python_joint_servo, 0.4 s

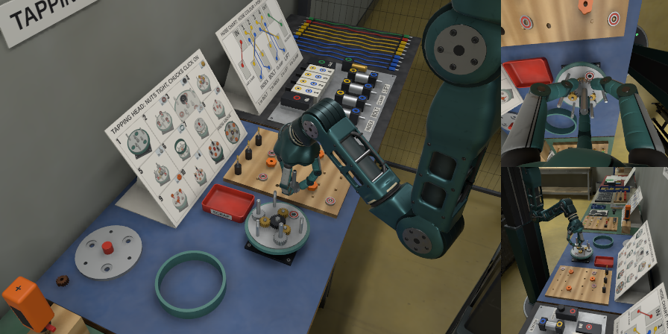R joints 4 -12 133 -10 -82 -167, 355 -39 131, 1 0 -100, -94 34 -1, 23, tips 0 -20 152, 17 10 152, -17 10 152. Torso joints 827. Base. Camera -31 573 846, 47 -56 -68, -77 -64 -1
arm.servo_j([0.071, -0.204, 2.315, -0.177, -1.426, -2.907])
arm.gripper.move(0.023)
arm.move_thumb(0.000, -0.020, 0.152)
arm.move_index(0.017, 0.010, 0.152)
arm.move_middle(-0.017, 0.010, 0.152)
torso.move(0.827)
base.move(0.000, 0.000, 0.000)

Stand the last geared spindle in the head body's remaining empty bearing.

arm.servo_j([0.056, -0.302, 2.192, -0.126, -1.199, -2.958])
arm.gripper.move(0.008)
arm.move_thumb(0.000, -0.007, 0.146)
arm.move_index(0.001, 0.000, 0.143)
arm.move_middle(-0.002, 0.001, 0.143)
